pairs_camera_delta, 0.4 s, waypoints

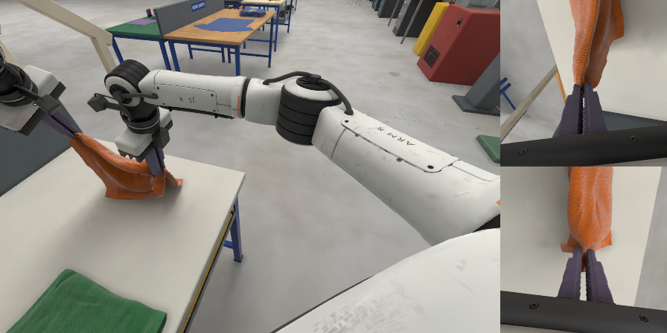R -251 7 557, -18 58 79, 29 -74 61, 8. L -470 -88 532, -22 31 93, -27 89 -36, 4. Base. Head -24 46. Camera 1362, 0 -70 -72

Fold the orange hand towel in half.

R: position x=+34 y=-38 z=-48 rotation rx=-0.1 ry=+0.3 rz=-0.4 grip=-3 | L: position x=+26 y=-26 z=-26 rotation rx=-0.6 ry=+1.6 rz=-0.9 grip=-4 | base forward=+0 left=+0 turn_left=+0.0 | head pan=+0.5 tilt=+0.0
